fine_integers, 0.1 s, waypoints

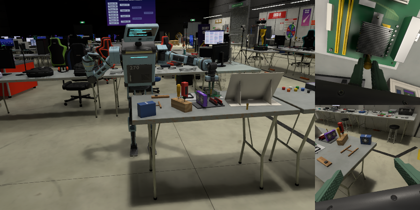R 319 -388 356, 78 50 -36, 59 -79 18, 110. L 545 629 88, 0 1 -100, -1 100 1, 16. Base. Camera 2566 -87 611, -95 10 -30, 12 99 -2
31921,-38815,35577,-22537,-9012,-16340,11000,54453,62934,8771,-192,31369,124,1643,0,0,0

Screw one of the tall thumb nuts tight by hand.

31913,-38828,35524,-22553,-9022,-16329,11000,54419,62957,8741,9271,30059,54,0,16,-5,0
